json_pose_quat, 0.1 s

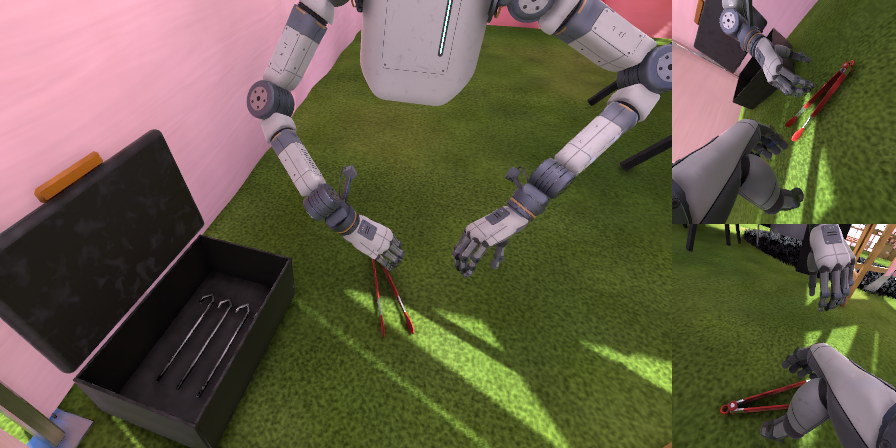R 255 -13 101, -38 6 -92, 15 99 0, 79, tips 15 0 124, 21 93 125, 4 94 125, -13 94 122, -27 93 107. L 298 208 158, 25 8 -97, -35 94 -1, 57, tips 15 -10 124, 21 -83 125, 4 -83 126, -12 -83 122, -28 -85 109. Camera 905 53 760, -72 -19 -67, -26 96 1
{"right": {"position": [0.255, -0.013, 0.101], "rotation": [0.198, -0.073, -0.977, -0.014], "gripper": 0.079, "thumb": [0.015, 0.000, 0.124], "index": [0.021, 0.093, 0.125], "middle": [0.004, 0.094, 0.125], "ring": [-0.013, 0.094, 0.122], "little": [-0.027, 0.093, 0.107]}, "left": {"position": [0.298, 0.208, 0.158], "rotation": [0.130, -0.177, 0.975, 0.019], "gripper": 0.057, "thumb": [0.015, -0.010, 0.124], "index": [0.021, -0.083, 0.125], "middle": [0.004, -0.083, 0.126], "ring": [-0.012, -0.083, 0.122], "little": [-0.028, -0.085, 0.109]}}

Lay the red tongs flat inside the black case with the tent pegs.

{"right": {"position": [0.256, -0.012, 0.100], "rotation": [0.192, -0.064, -0.979, -0.015], "gripper": 0.076, "thumb": [0.015, 0.003, 0.124], "index": [0.021, 0.091, 0.125], "middle": [0.004, 0.093, 0.125], "ring": [-0.013, 0.092, 0.122]}, "left": {"thumb": [0.015, -0.011, 0.124], "little": [-0.027, -0.085, 0.109]}}
